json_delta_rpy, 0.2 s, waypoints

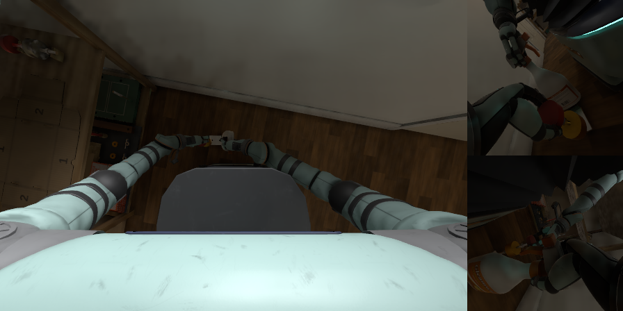R 342 16 252, 40 16 -90, -2 99 17, 25, tips 13 20 104, 16 58 106, 3 56 104. L 342 158 177, 7 -13 -99, -23 96 -14, 44, tips 13 -11 104, 18 -68 105, 4 -67 105. Base. Head 0 62. Camera 285 1 1034, -1 0 -100, 0 -100 0

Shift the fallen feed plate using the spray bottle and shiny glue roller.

{"right": {"position": {"x": 2.4, "y": -1.4, "z": 3.1}, "rotation": {"roll": -2.0, "pitch": 0.1, "yaw": 0.0}, "grip": 0.12, "thumb": {"thumb_x": 0.3, "thumb_y": 32.0, "thumb_z": -13.0}, "index": {"index_x": 0.5, "index_y": -23.0, "index_z": -9.0}, "middle": {"middle_x": 0.2, "middle_y": -9.8, "middle_z": -4.7}}, "left": {"position": {"x": 2.3, "y": 5.4, "z": 1.0}, "rotation": {"roll": 1.5, "pitch": -0.4, "yaw": -4.5}, "grip": 0.35, "thumb": {"thumb_x": 2.4, "thumb_y": -37.9, "thumb_z": -12.9}, "index": {"index_x": -1.0, "index_y": 23.3, "index_z": -5.1}, "middle": {"middle_x": 1.6, "middle_y": 14.1, "middle_z": -4.0}}, "base": {"forward": 0.1, "left": 0.0, "turn_left": 0.0}}
